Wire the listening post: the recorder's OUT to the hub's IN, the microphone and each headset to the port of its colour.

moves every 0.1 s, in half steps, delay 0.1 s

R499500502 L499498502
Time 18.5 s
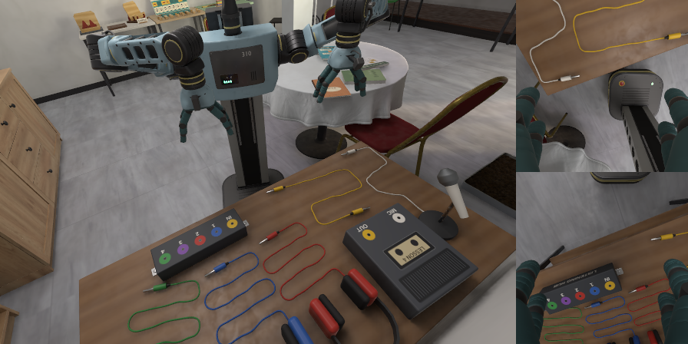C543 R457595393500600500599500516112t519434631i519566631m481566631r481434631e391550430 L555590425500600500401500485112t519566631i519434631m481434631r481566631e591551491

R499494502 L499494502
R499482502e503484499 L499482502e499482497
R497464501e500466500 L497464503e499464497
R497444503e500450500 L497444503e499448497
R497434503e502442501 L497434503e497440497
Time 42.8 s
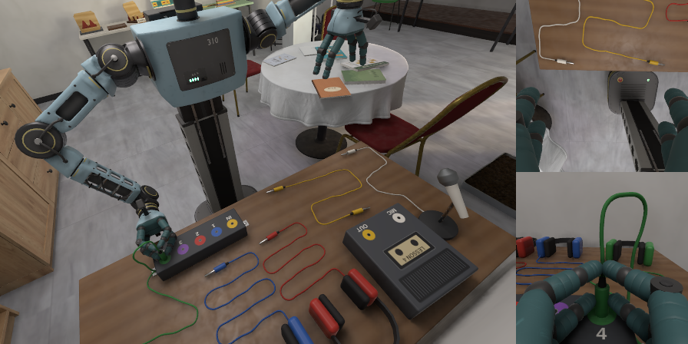C543 R423646331551498414414497449004t519489630i519510629m481514630r481485631e353583379 L551568420500600500414500448112t519566631i519434631m481434631r481566631e560528495

Rt500494501r500495501
Rt500499500m500502500r500499500
Ri500501500
Rm500499500
hold
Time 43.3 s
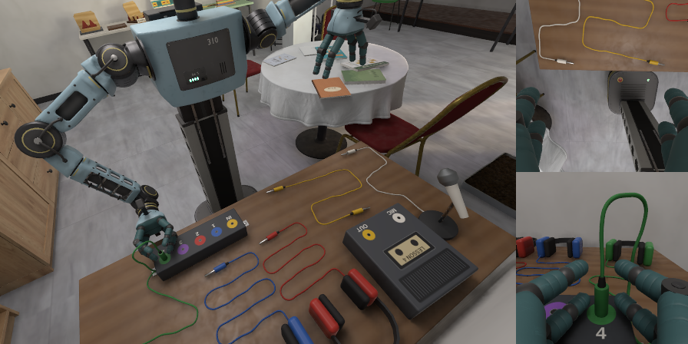C543 R423646331551498414414497449024t519480631i519520631m481520631r481480631e353583379 L551568420500600500414500448112t519566631i519434631m481434631r481566631e560528495

hold
R489498520501500501500t500499500i500501500m500501500r500499500
R485494540504498504500
R508488559507490507500
R545482566510478509500
R597480557512464511500
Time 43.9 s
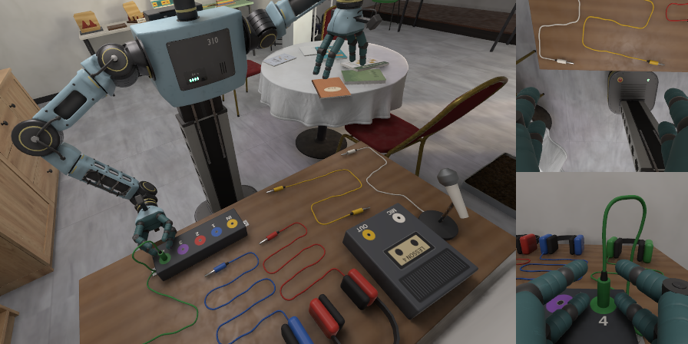C543 R422645336552501415415497448025t519479631i519520631m481520631r481479631e351581380 L551568420500600500414500448112t519566631i519434631m481434631r481566631e560528495

R633478541513452512500e515490481
R658480523513442512500
R667484507513436515500
R668488497515432519500
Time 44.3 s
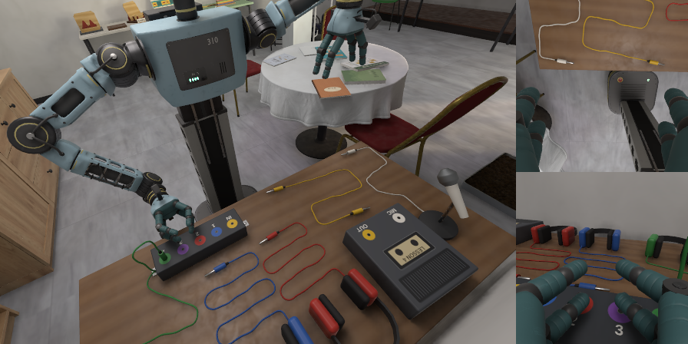C543 R444642344572511432432496427025t519479631i519520631m481521631r481479631e353580377 L551568420500600500414500448112t519566631i519434631m481434631r481566631e560528495

R661494491518430525500
R650498488520432532500
R631504488520436540500e574486446
R603508486513442550500e577476446
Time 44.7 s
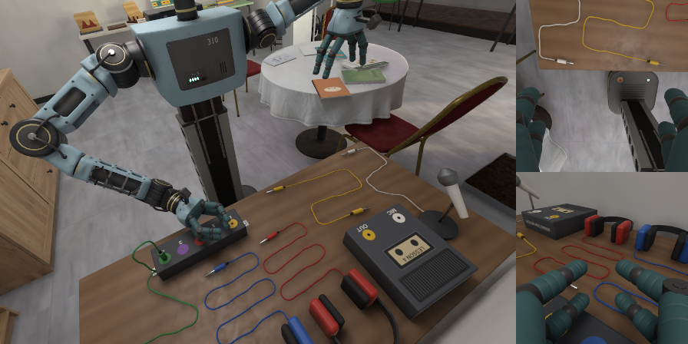C543 R470642344589527464464497407025t519479631i519520631m481521631r481479631e363579370 L551568420500600500414500448112t519566631i519434631m481434631r481566631e560528495

R576516486507448558500e583464446
R542520478501454564500e577462454
R516524471497458568500e573460462
R491522462494460571500
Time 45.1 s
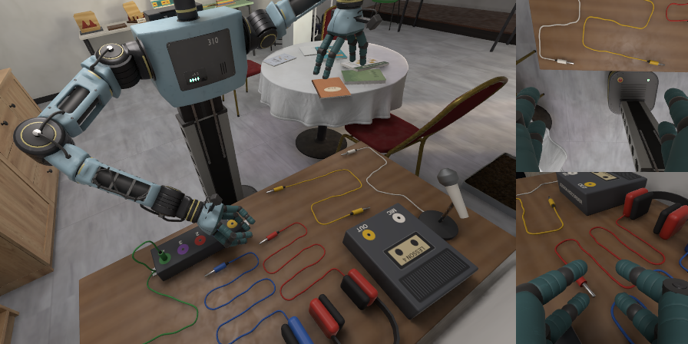C543 R482645342585552489491495401025t519479631i519520631m481521631r481479631e372575363 L551568420500600500414500448112t519566631i519434631m481434631r481566631e560528495

R476520459494462571500
R462514459493462570500
R452512461493460570500
R445508463491460568500
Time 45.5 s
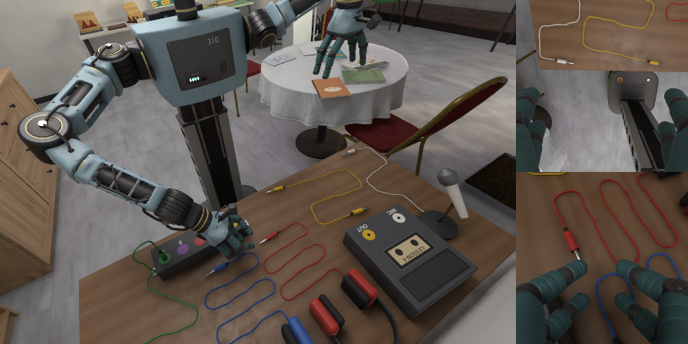C543 R479650336560580503515493401025t519479631i519520631m481521631r481479631e383570359 L551568420500600500414500448112t519566631i519434631m481434631r481566631e560528495

R441506467491460568500
R445506474490464564500
R454508482490468558500
R467510491491474546500
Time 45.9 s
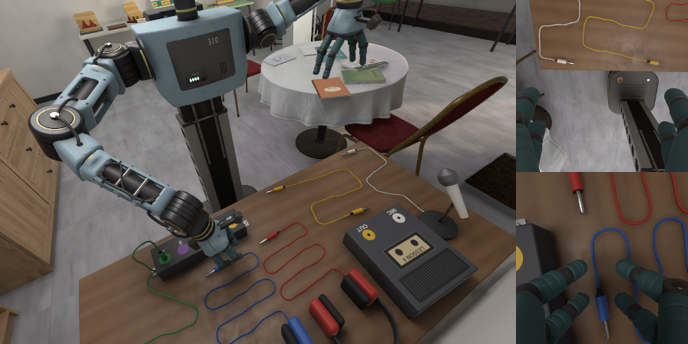C543 R470651330525596509539498408025t519479631i519520631m481521631r481479631e393566357 L551568420500600500414500448112t519566631i519434631m481434631r481566631e560528495

R479510497490480534500
R486508501494488521500
R493504502
hold
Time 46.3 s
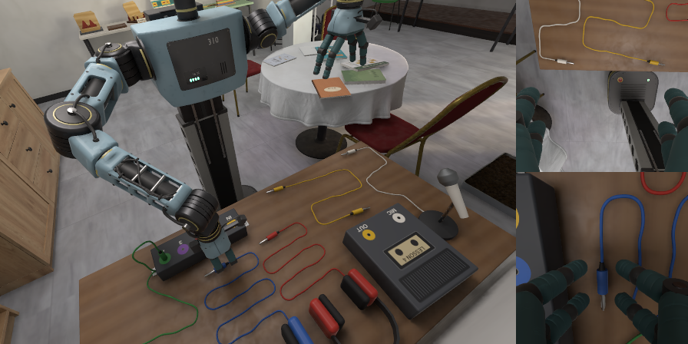C543 R465653329503600505550503413025t519479631i519520631m481521631r481479631e401565357 L552568420500600500414500448112t519566631i519434631m481434631r481566631e560528495

hold
hold
R500522503
R503544506
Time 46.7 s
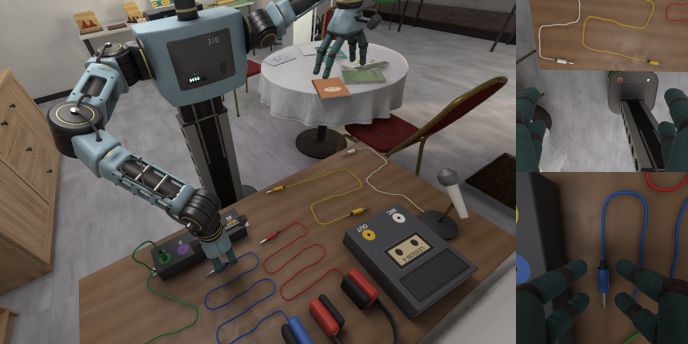C543 R465653329501600505550504414025t519479631i519520631m481521631r481479631e402565357 L551568420500600500414500448112t519566631i519434631m481434631r481566631e560528495

R503554506
R500548503t500505500i500495500m500495500r500505500
R500538503
R499528501t500505500i500495500m500495500r500505500
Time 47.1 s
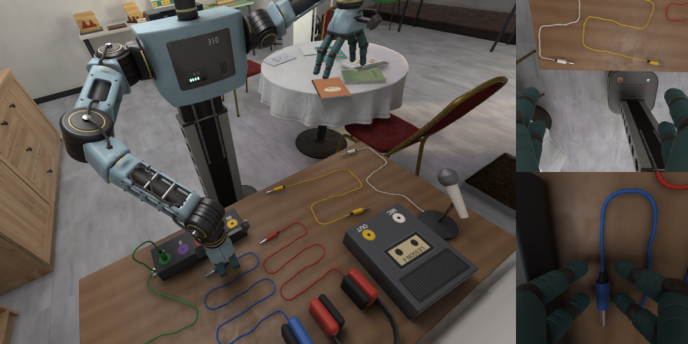C543 R465662329501600505550504414019t519482631i519518631m481518631r481482631e405570358 L552568420500600500414500448112t519566631i519434631m481434631r481566631e560528495

R499518501t500505500i500495500m500495500r500505500
Rt500505500i500495500m500495500r500505500
Rt500505500i500495500r500505500
Rt500505500i500495500m500499501r500500499
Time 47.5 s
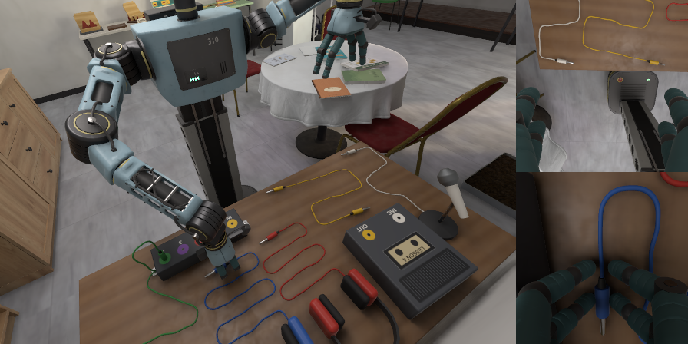C543 R466663329501600504550503414008t519488631i519512631m481515631r481486632e406571358 L551568420500600500414500448112t519566631i519434631m481434631r481566631e560528495

Rt500505500i500495500m500501500r500500499
Rt500505500i500495500
R496506504t500505500i500495500
Rt500506500i500494500
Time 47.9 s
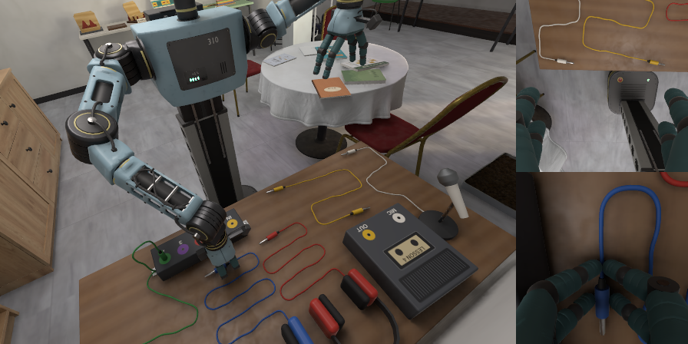C543 R466664329501600504550503414000t519493631i519508631m481515630r481485631e406571358 L551568420500600500414500448112t519566631i519434631m481434631r481566631e560528495

Rt500506499
Rt500506499i500493499m500501501
Rt500509496i500489495m500493498r500508498
Rt500520489i500472483m500475488r500525488
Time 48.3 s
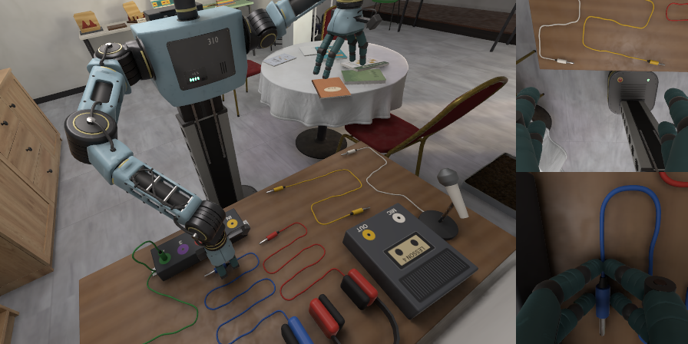C543 R466663329502600504550503414000t519494633i519508633m481515631r481486631e405571358 L551568420500600500414500448112t519566631i519434631m481434631r481566631e560528495

Rt500530480i500459468m500462475r500538475
R496504504t500532476i500456462m500459470r500540470
R496492504t500531477r500539470
R496476504i500458463
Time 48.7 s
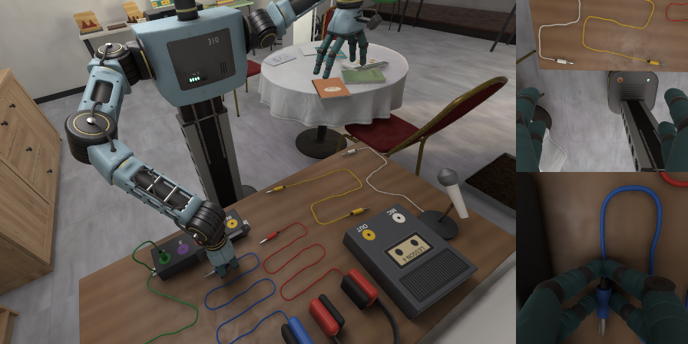C543 R465664329501600505550503414000t519497631i519506632m481513630r481490630e405571358 L552568420500600500414500448112t519566631i519434631m481434631r481566631e560528495

R497452503t500530478e490470493
R499428501
R499410501
R497402503
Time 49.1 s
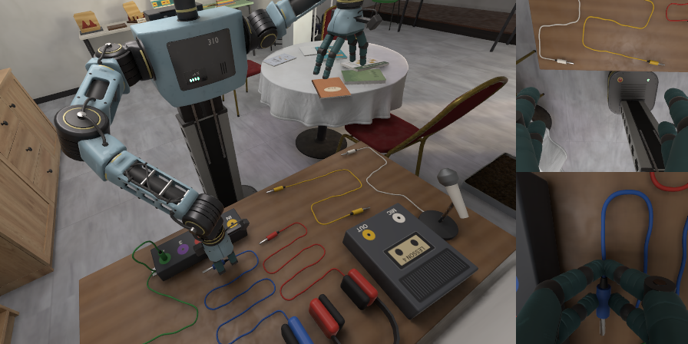C543 R465656329501600505550503414000t519497631i519506632m481513630r481490630e404568357 L551568420500600500414500448112t519566631i519434631m481434631r481566631e560528495

R499424501
hold
R499484501
hold
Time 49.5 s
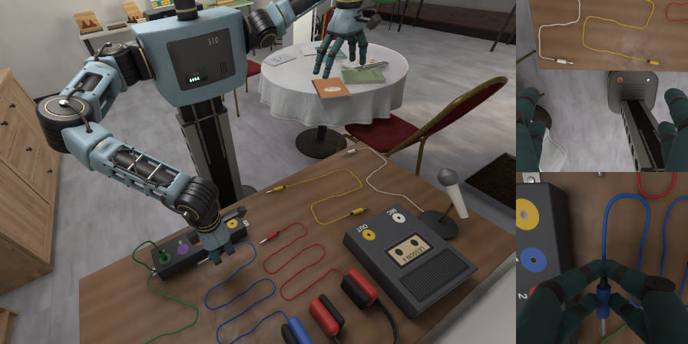C543 R465645329501600505550504414000t519497631i519506632m481513630r481490630e400561356 L551568420500600500414500448112t519566631i519434631m481434631r481566631e560528495

hold
hold
R500498503501504490500
R504500504502508480500
R507500507504514466500
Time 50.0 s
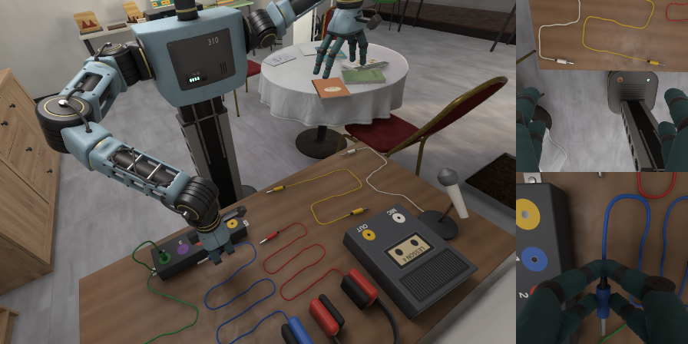C543 R465645329502600505550503414000t519497631i519506632m481513630r481490630e399561356 L551568420500600500414500448112t519566631i519434631m481434631r481566631e560528495

R509498508505518456500e432508506
R510496512506524443500
R512492516506528435500
R511488521506532432500
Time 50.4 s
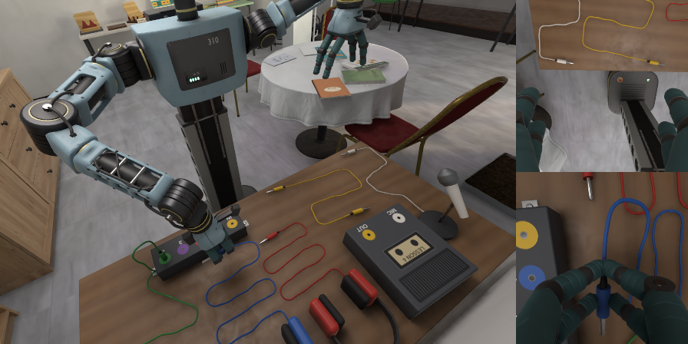C543 R468645331528596506540494409000t519497631i519506632m481513630r481490630e386564358 L551568420500600500414500448112t519566631i519434631m481434631r481566631e560528495

R511482524506536429500
R510478525503538429500
R507476528503538429500
R504474531500538429500
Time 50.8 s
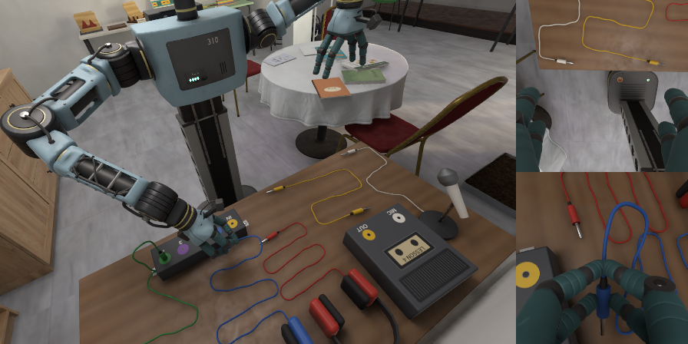C543 R471642334563578499517485403000t519497631i519506632m481513630r481490630e370568363 L551568420500600500414500448112t519566631i519434631m481434631r481566631e560528495

R500474533500540429500
R494474530497544432500e453518530
R488474527497546435500e467516524
R483476525495552441500
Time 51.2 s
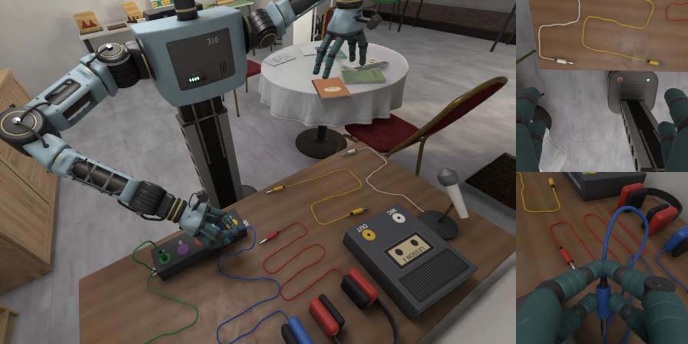C543 R472637338585549483489484402000t519497631i519506632m481513630r481490630e361571368 L551568420500600500414500448112t519566631i519434631m481434631r481566631e560528495

R477478528494556445500
R469478531491560451500
R462480536490564458500
R456480541489566465500
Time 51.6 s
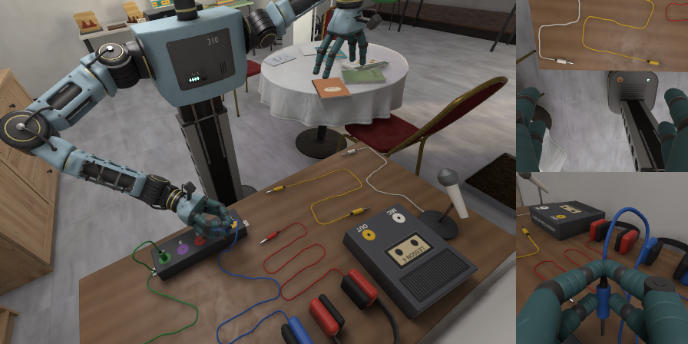C543 R468633341587522455456489411000t519497631i519506632m481513630r481490630e359576371 L551568420500600500414500448112t519566631i519434631m481434631r481566631e560528495

R452484543490566469500
R452490543490562472500
R455498540490558475500
R466508534494548480500e546564507
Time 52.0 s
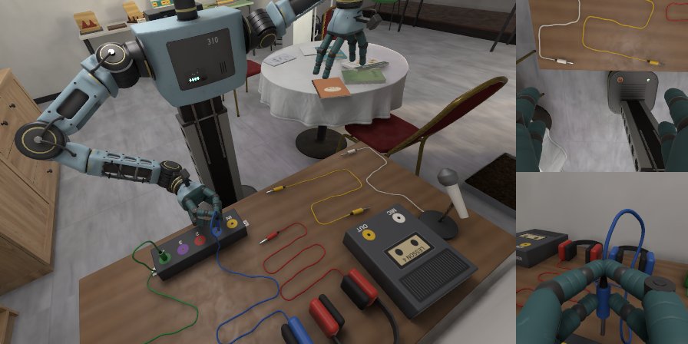C543 R460630347568505427427495432000t519497631i519506632m481513630r481490630e363585372 L551568420500600500414500448112t519566631i519434631m481434631r481566631e560528495

R477516525495538485500e544556505
R488516516497524492500
hold
hold
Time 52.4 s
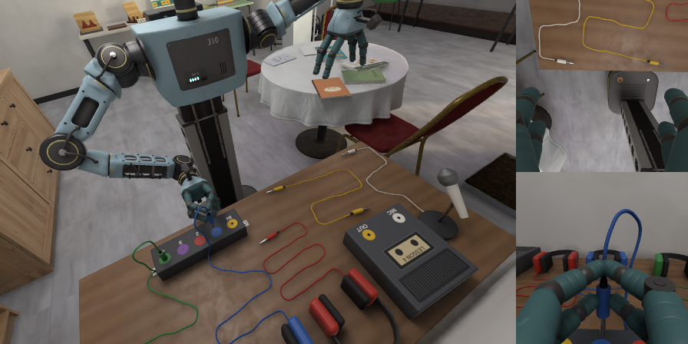C543 R457632350553498415415500447000t519497631i519506632m481513630r481490630e368592373 L551568420500600500414500448112t519566631i519434631m481434631r481566631e560528495

R499500501
hold
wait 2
R501510501
R504520501
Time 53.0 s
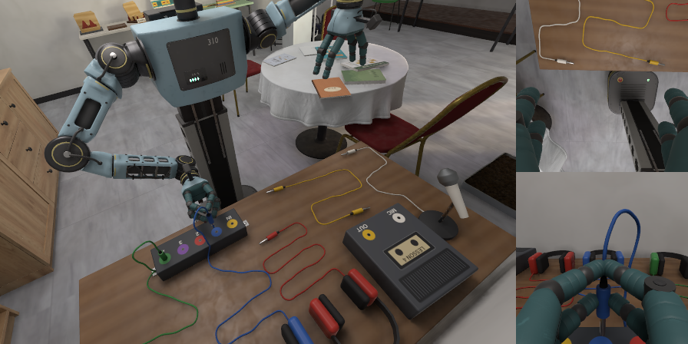C543 R456632350551498414414500449000t519497631i519506632m481513630r481490630e369593373 L551568420500600500414500448112t519566631i519434631m481434631r481566631e560528495

R504528501
R501530501
R500528503
R499524504
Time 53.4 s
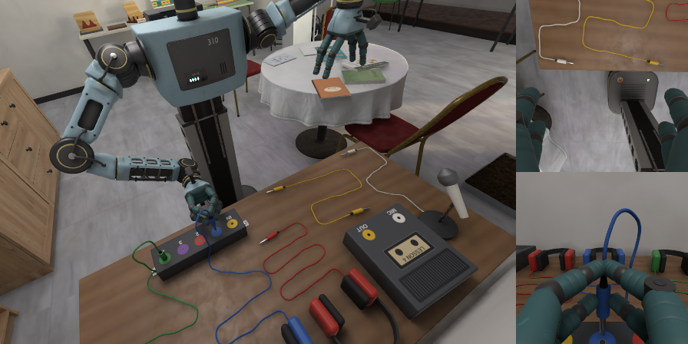C543 R457637350551498414414500449000t519497631i519506632m481513630r481490630e371595374 L551568420500600500414500448112t519566631i519434631m481434631r481566631e560528495

R499518504
R499516504
R499518504
R499522504
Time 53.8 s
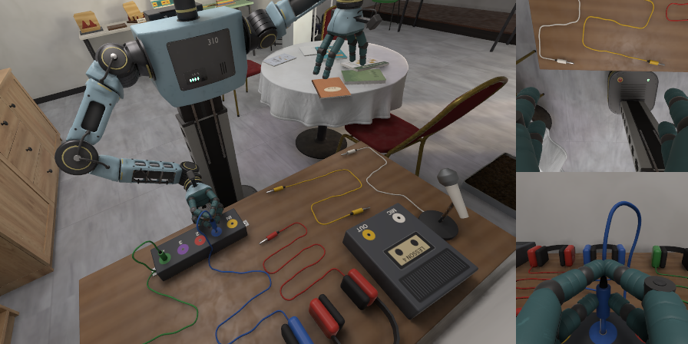C543 R457640351551498414414500449000t519497631i519506632m481513630r481490630e372597375 L551568420500600500414500448112t519566631i519434631m481434631r481566631e560528495

R499528501
R500532500
R500532500e517512502
R500532500e517510502
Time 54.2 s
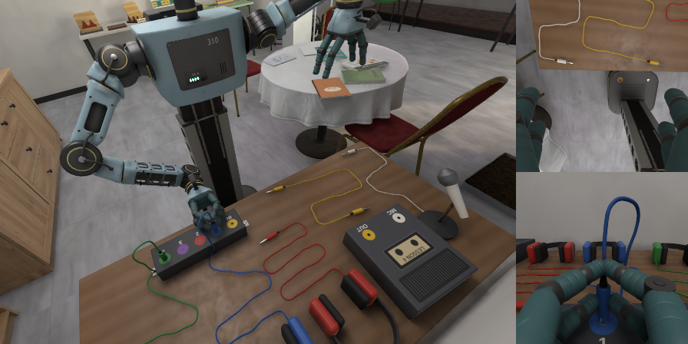C543 R457643351551497414414500449000t519497631i519506632m481513630r481490630e373598375 L551568420500600500414500448112t519566631i519434631m481434631r481566631e560528495

R499530499
R500524500
R499522499
hold
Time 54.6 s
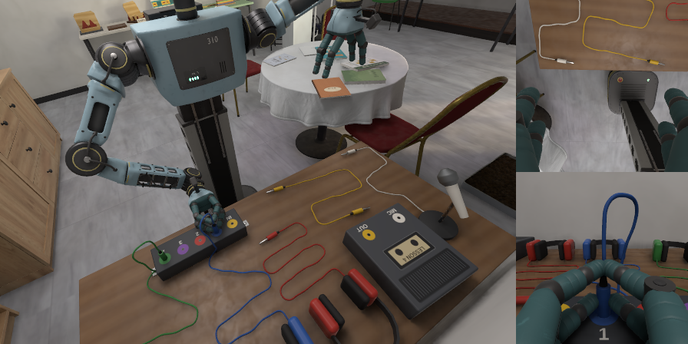C543 R457646351551496414414499449000t519497631i519506632m481513630r481490630e375600376 L551567421500600500414500448112t519566631i519434631m481434631r481566631e560528494

hold
hold
R497510500
R499500501
R499496501
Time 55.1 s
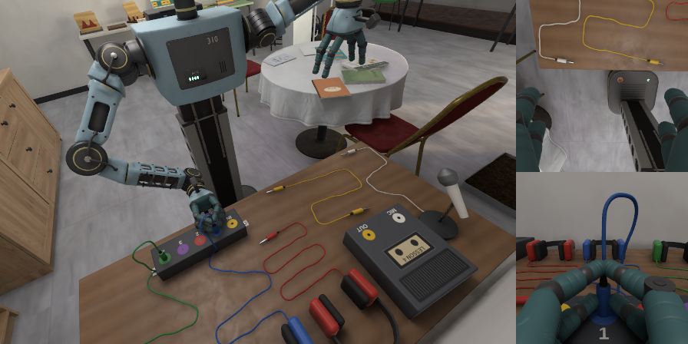C543 R457646351551496414414499449000t519497631i519506632m481513630r481490630e375600376 L551568421500600500414500448112t519566631i519434631m481434631r481566631e560528494

R499496501t500529479i500458464m500460471r500538471
R499496501t500519486i500468476m500469481r500529481
Rt500500496i500492493m500488495r500509495
Rt500485500i500511499m500504500r500493500
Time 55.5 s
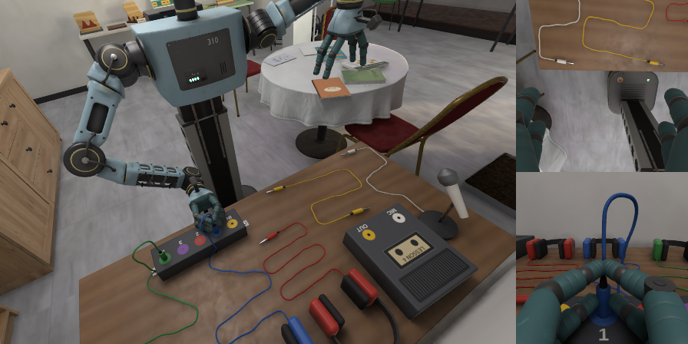C543 R457646351551498414414499449000t519497630i519506631m481513630r481489630e374599376 L551568420500600500414500448112t519566631i519434631m481434631r481566631e560528494

Rt500484501i500515500m500507501r500491501
Ri500517501m500507501r500491501
Ri500508501r500494501
Rt500499500m500502500r500498500
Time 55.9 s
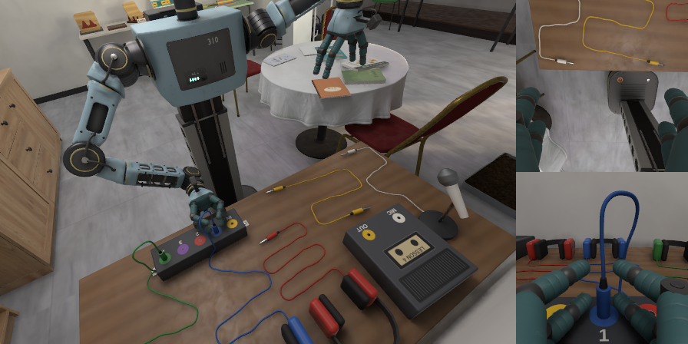C543 R457645351551498414414500449023t519481631i519520631m481519631r481481631e374599376 L551568420500600500414500448112t519566631i519434631m481434631r481566631e560528495

Ri500499500
Ri500499500m500499500r500501500
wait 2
R488498519t500499500i500501500m500501500r500499500
R475496539
R456484560499496499500e472494510
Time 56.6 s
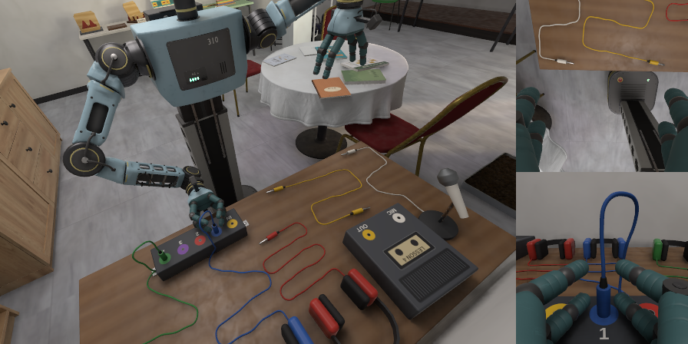C543 R456645353551498414414500449025t519480631i519521631m481520631r481480631e373599376 L551568420500600500414500448112t519566631i519434631m481434631r481566631e560528495

R441466570497494497500e456482509
R425432558491494495500e438460505
R417404543488496495500e421438506
R425390531491500498500e420430508
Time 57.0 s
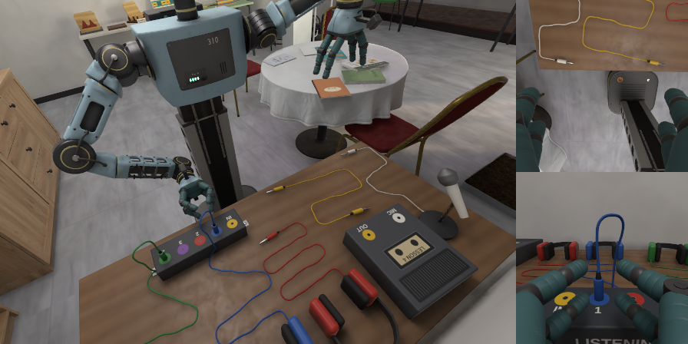C543 R445637363554495416416500446026t519479631i519521631m481521631r481479631e364594377 L551568420500600500414500448112t519566631i519434631m481434631r481566631e560528495

R440394529497504500500e431434510
R460414526504506501500
R477436522507506501500
R488462513
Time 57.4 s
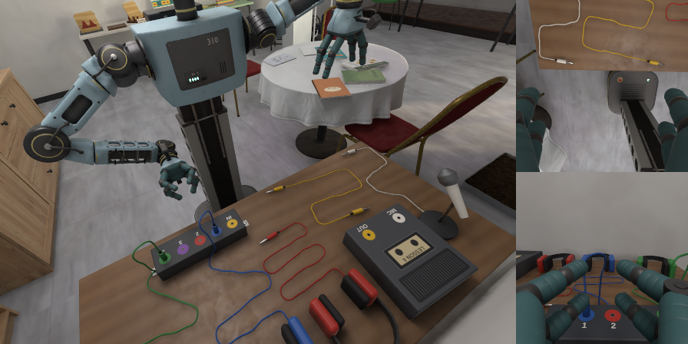C543 R437622367552497414414500448026t519479631i519521631m481521631r481479631e354584379 L551568420500600500414500448112t519566631i519434631m481434631r481566631e560528495

hold
hold
hold
hold
B500501499
